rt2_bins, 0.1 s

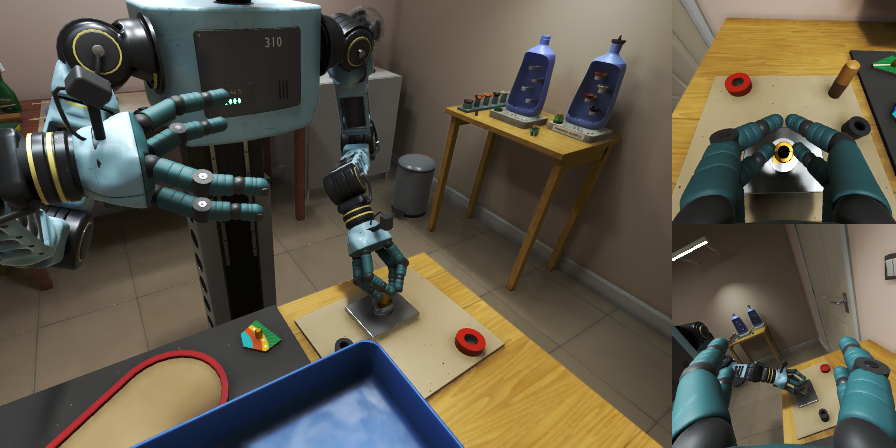R 431 -173 1221, 12 99 -7, 92 -13 -37, 112, tips 19 -66 131, 19 66 131, -19 66 131, -19 -66 131. L 424 104 885, 75 -4 -65, -5 -100 0, 1, tips 19 9 129, 19 -9 128, -19 -17 131, -19 16 131. Base. Camera 785 -304 1381, -66 50 -55, 58 81 5

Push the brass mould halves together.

0 128 128 128 128 128 128 0 128 128 128 128 128 128 128 128 128 128 128 128 128 128 127 128 128 128 253 128 128 128 128 128 128 128 128 128 128 128 128 128 128 128
